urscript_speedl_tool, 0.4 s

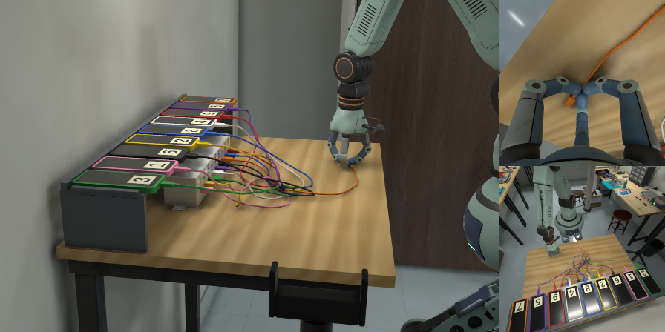R 247 475 1479, -1 100 5, -98 0 -20, 5, tips 0 -11 132, 9 6 132, -9 6 132. Base. Camera 474, 0 31 95, 100 -1 0

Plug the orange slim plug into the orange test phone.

speedl(in_tool([0.000, 0.000, 0.000, 0.00, 0.00, 0.00]), a=5)
rq_move(255)
set_thumb([0.000, -0.006, -0.001])
set_index([-0.002, -0.002, -0.001])
set_middle([0.010, -0.004, 0.001])
set_base([0.000, 0.000, 0.000])
